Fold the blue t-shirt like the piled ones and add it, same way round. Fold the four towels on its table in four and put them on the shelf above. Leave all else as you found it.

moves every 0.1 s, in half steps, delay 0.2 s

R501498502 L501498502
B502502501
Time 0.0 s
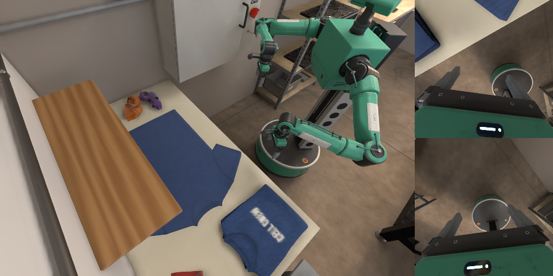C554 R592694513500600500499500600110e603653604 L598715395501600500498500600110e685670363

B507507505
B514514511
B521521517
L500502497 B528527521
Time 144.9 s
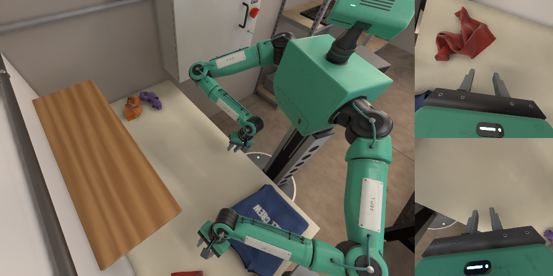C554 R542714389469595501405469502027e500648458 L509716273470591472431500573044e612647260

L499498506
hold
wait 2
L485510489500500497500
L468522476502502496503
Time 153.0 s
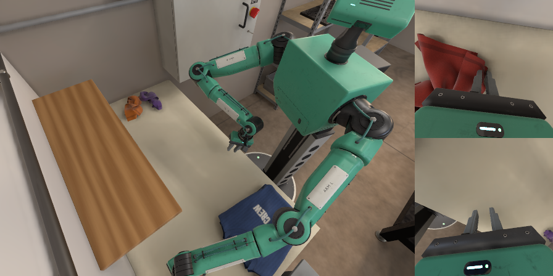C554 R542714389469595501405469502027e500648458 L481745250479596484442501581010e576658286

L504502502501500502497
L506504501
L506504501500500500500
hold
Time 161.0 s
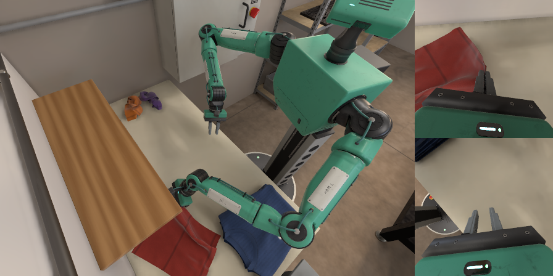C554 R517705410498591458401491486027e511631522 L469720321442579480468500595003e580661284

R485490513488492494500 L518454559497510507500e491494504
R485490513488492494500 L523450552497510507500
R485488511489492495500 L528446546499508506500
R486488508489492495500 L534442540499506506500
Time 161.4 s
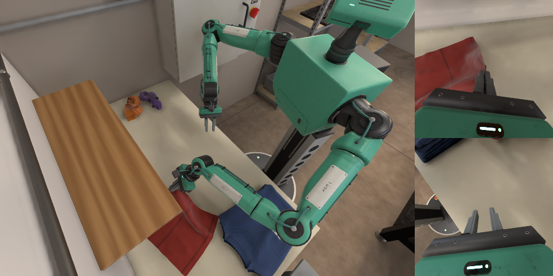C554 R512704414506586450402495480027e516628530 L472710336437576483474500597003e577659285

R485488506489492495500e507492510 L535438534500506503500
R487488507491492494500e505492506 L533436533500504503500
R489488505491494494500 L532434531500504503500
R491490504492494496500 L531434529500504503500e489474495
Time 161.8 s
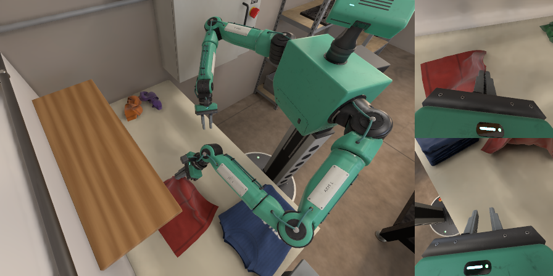C554 R508701416512582444403497474027e518626533 L478697344434574485479500598003e577656283

R492490503492494496500 L532434527501504502500
R492488503492494496500 L530434525501504502500
R492488503492494496500 L529434523500504503500
R493488500492494496500 L530432525500504503500
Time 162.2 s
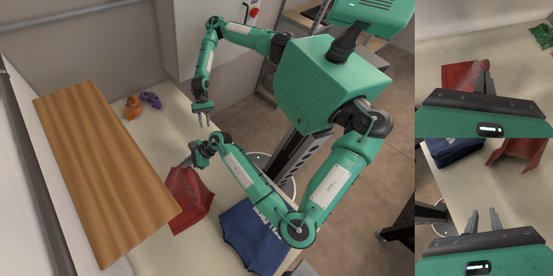C554 R506699417518578440405499470027e520627535 L485683351432572488482500598003e575651282

R494490499492494496500 L530430525498504501500e483468500
R497488500492494496508 L531430522498504501500e483466500
R496488501490494497500 L531430522500502503500e482470503
R494486499489496495508 L531432522e480472507
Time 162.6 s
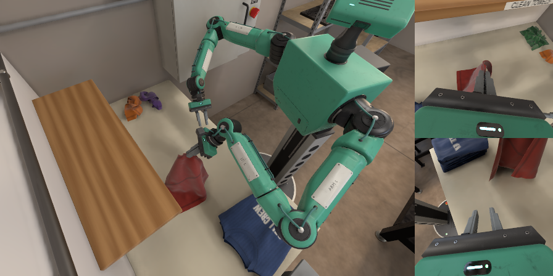C554 R504697417524573436406500465027e520628536 L490669356431571489485501599003e572645282

R496486498489496495500 L531432519500500503500e480470510
R497488500490494497508 L530428518e480468510
R497488500490494497500 L532430517500500503500e482466506
R498486497492494496508 L532428517500500503500
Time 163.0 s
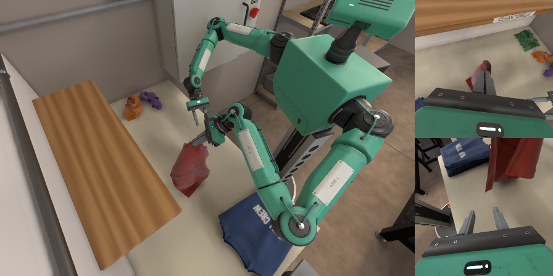C554 R503695417528567432408500462050e521629536 L497654361429570489485500599003e568638284

R498486497492494496500 L532428514500500503500
R498486497490494497507 L531428512500500503500
R499488498489496495500 L531430512500500503500e485450503
R500488497492496496500 L527434510500500503500e490428500
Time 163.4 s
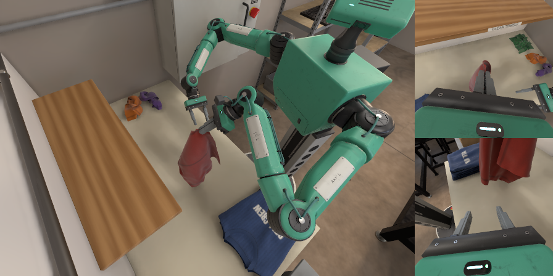C554 R502692417533563429409500458059e521630536 L502641364428569489485500599003e565632285

R500490497 L519456506e496444498
R502494496497498500500
R503498498
R502500499500500500500
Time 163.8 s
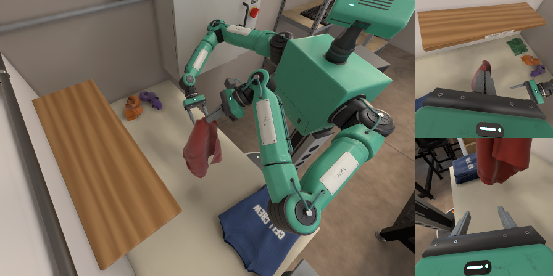C554 R501690417537557427411500455066e522632536 L507628366427567488485500599003e562620286

hold
hold
R504498499 L505498496
R505498496 L505500496
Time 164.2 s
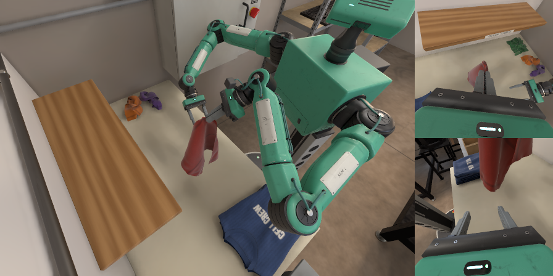C554 R501690416537557427411500455066e522632536 L507628366427567489485500599003e562620286

L505500496
hold
hold
hold
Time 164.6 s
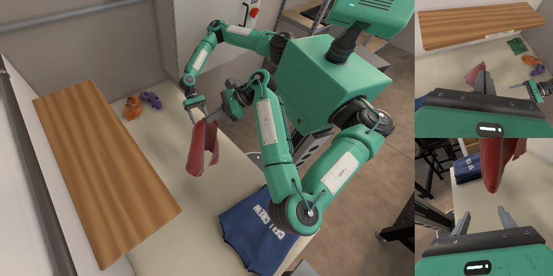C554 R501690416537557427411500455066e522632536 L507629366427567489485500599003e563620286

hold
hold
hold
hold
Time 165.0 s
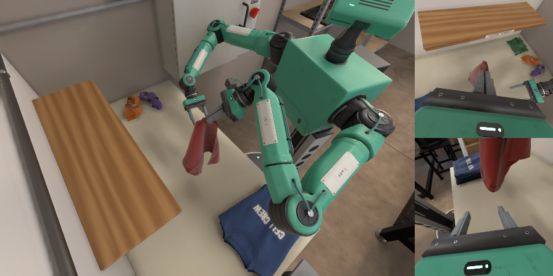C554 R501690416537557427411500455066e522632536 L507629366427567489485500599003e563620286

hold
hold
hold
hold
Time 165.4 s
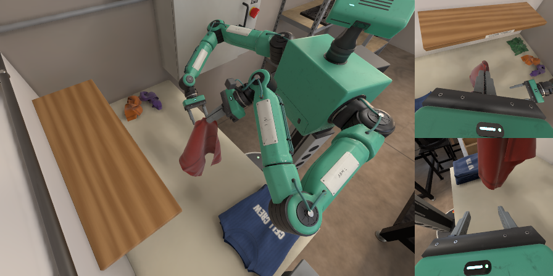C554 R501690416537557427411500455066e522632536 L507629366427567489485500599003e563620286

hold
hold
hold
hold
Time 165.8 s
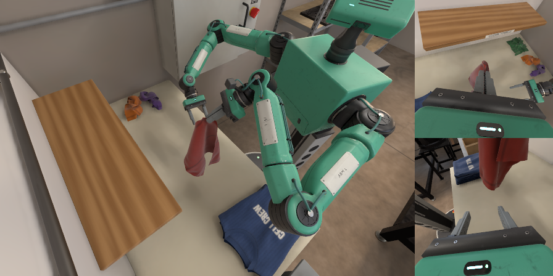C554 R501690416537557427411500455066e522632536 L507629366427567489485500599003e563620286

hold
hold
hold
hold
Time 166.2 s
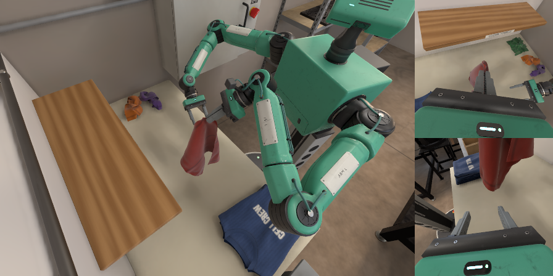C554 R501690416537557427411500455066e522632536 L507629366427567489485500599003e563620286

hold
hold
hold
hold
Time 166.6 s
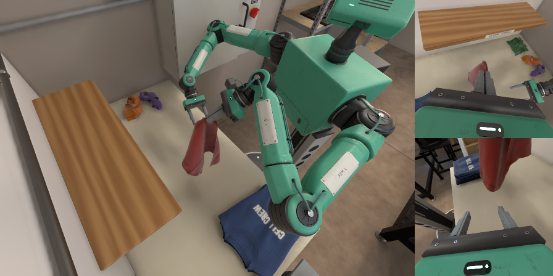C554 R501690416537557427411500455066e522632536 L507629366427567489485500599003e563620286

hold
hold
hold
hold
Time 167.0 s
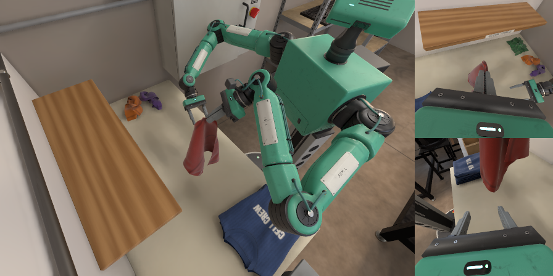C554 R501690416537557427411500455066e522632536 L507629366427567489485500599003e563620286

hold
hold
hold
hold
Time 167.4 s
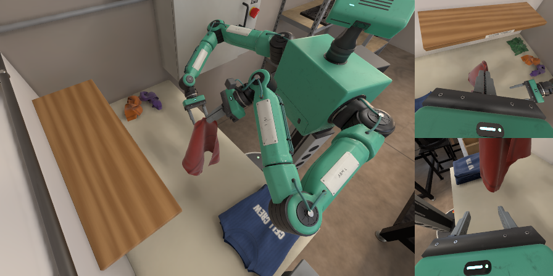C554 R501690416537557427411500455066e522632536 L507629366427567489485500599003e563620286

hold
hold
hold
hold
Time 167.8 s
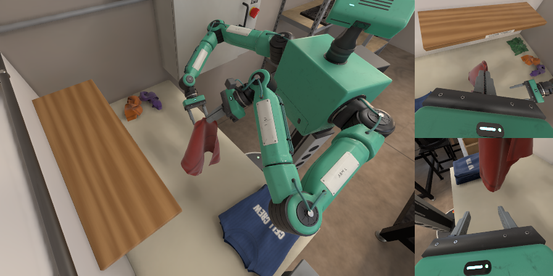C554 R501690416537557427411500455066e522632536 L507629366427567489485500599003e563620286

hold
hold
hold
hold
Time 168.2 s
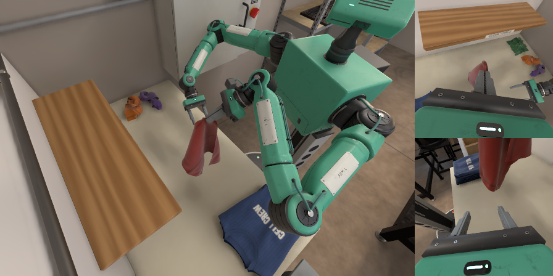C554 R501690416537557427411500455066e522632536 L507629366427567489485500599003e563620286

hold
hold
hold
hold
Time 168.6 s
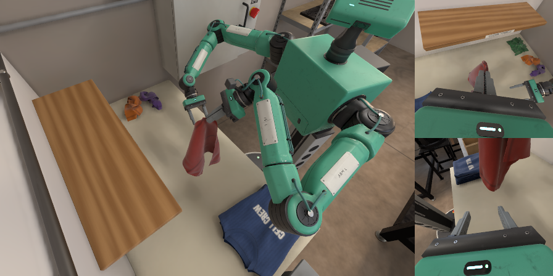C554 R501690416537557427411500455066e522632536 L507629366427567489485500599003e563620286

hold
hold
hold
hold
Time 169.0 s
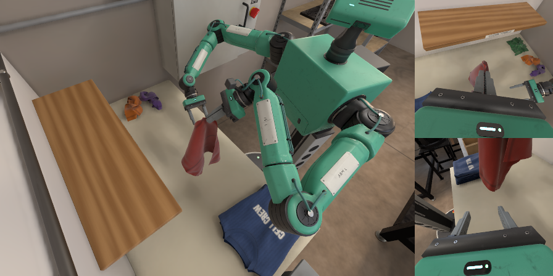C554 R501690416537557427411500455066e522632536 L507629366427567489485500599003e563620286

hold
hold
hold
hold
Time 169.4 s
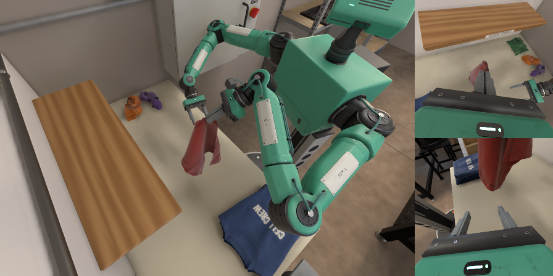C554 R501690416537557427411500455066e522632536 L507629366427567489485500599003e563620286

hold
hold
hold
hold
hold
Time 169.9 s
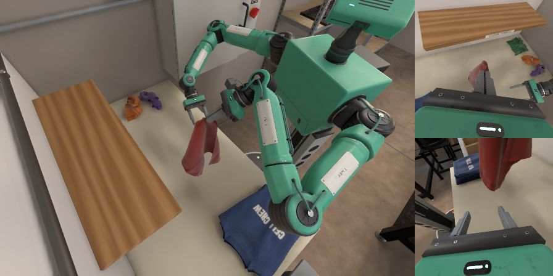C554 R501690416537557427411500455066e522632536 L507629366427567489485500599003e563620286

R502482489500510500497
R500464480500520500494
R501458474498526501500
R502460472497526500496e498480501
R501466470497524500500
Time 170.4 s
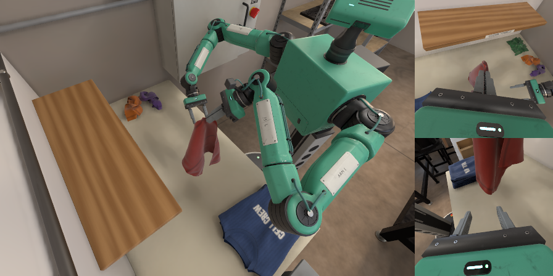C554 R501685413527557422406500466060e523630538 L507629366427567489485500599003e563620286

R497468468500524500497
R498472467500526500500
R499472464497526500497
R500478463497526500500
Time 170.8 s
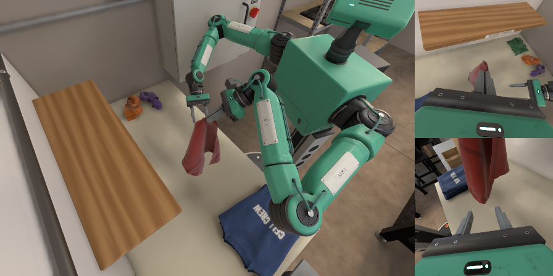C554 R500679407515556419402500482053e522626537 L507629366427567489485500599003e563620286

R500482463498526501497
R499484461498524501500
R500486458499522498500
R500490456499524498500
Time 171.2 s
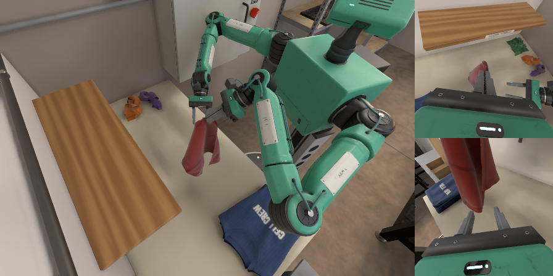C554 R499675398497555416400499503047e517620532 L507629366427567489485500599003e563620286

R498492452498526501495
R496492451498526501500
R493492453498524501500
R495494469498516501500
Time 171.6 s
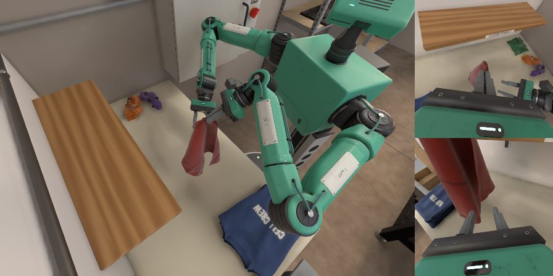C554 R498673388482554418402500521042e512628525 L507629366427567489485500599003e563620286

hold
R502498499
hold
hold
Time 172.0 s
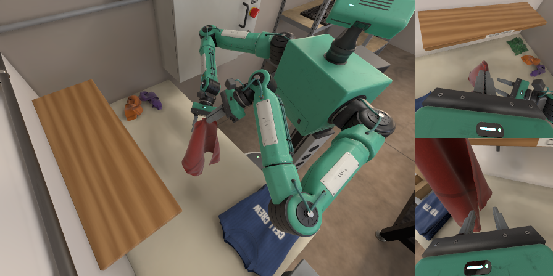C554 R497673384476554419404500528042e510633521 L507629366427567489485500599003e563620286

hold
R503506488500502500500
R502512476
R502516469497500500500
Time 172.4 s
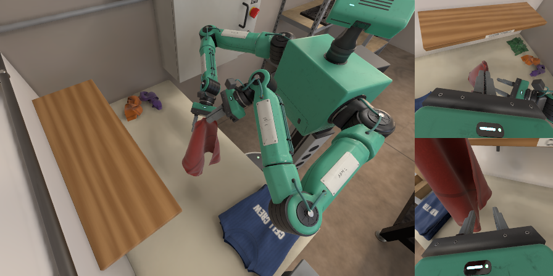C554 R497673384476553419404500528042e510634520 L507629366427567489485500599003e563620286

R501516470
R499516471e486512471
R497516472
R497514472
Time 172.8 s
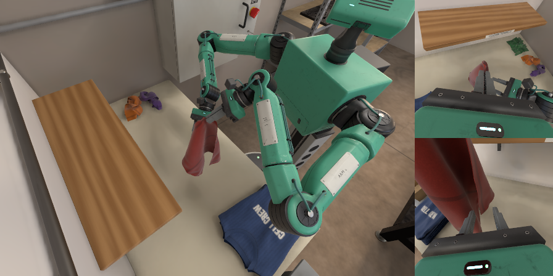C554 R497677378476553418404501528042e508638516 L507629366427567489485500599003e563620286

R496516474
R495514472
R494514475
R498508484
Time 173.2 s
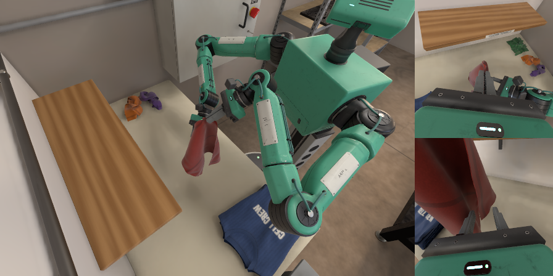C554 R495681371476553418404500528042e506641508 L507629366427567489485500599003e563620286

hold
R503498500
hold
hold
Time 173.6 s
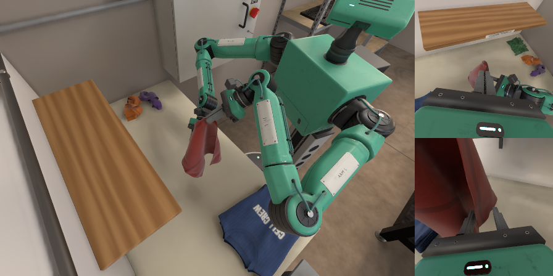C554 R495682369476553418404500528042e505642506 L507629366427567489485500599003e563620286

hold
hold
hold
hold
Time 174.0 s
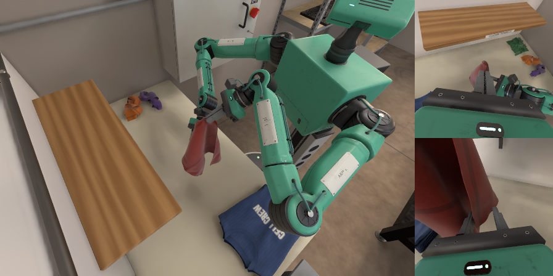C554 R495682369476553418404500528042e505642506 L507629366427567489485500599003e563620286

hold
hold
hold
hold
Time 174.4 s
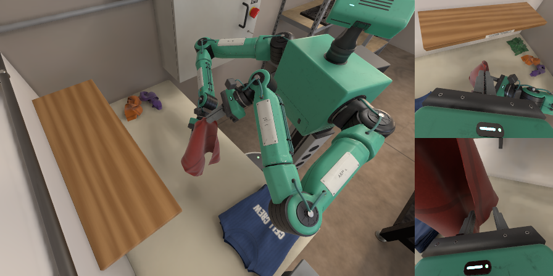C554 R495682369476553418404500528042e505642506 L507629366427567489485500599003e563620286

hold
hold
hold
hold
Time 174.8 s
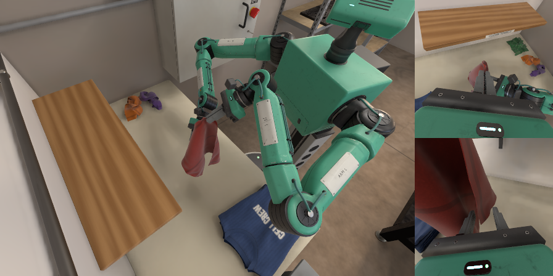C554 R495682369476553418404500528042e505642506 L507629366427567489485500599003e563620286

hold
hold
hold
hold
